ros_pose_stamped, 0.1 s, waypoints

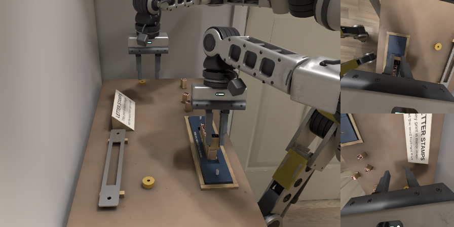R 402 -431 101, 0 0 -100, 93 -36 0, 40. L 396 -97 78, 13 23 -96, 88 -47 0, 17. Base. Camera 751 329 468, -42 -75 -51, -88 48 2
right_pose: {position: {x: 0.4016, y: -0.4306, z: 0.1011}, orientation: {x: 0.824, y: 0.567, z: 0.001, w: 0.001}}
right_gripper: {position: 0.0403}
left_pose: {position: {x: 0.3955, y: -0.0973, z: 0.0783}, orientation: {x: -0.850, y: -0.510, z: -0.114, w: 0.067}}
left_gripper: {position: 0.0173}
base: {forward: 0.0000, left: 0.0000, turn_left: 0.000}

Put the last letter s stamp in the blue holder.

right_pose: {position: {x: 0.4017, y: -0.4305, z: 0.1014}, orientation: {x: 0.828, y: 0.561, z: 0.002, w: 0.000}}
left_pose: {position: {x: 0.3934, y: -0.0952, z: 0.0743}, orientation: {x: -0.831, y: -0.540, z: -0.112, w: 0.071}}
left_gripper: {position: 0.0143}
base: {forward: 0.0000, left: 0.0000, turn_left: 0.001}
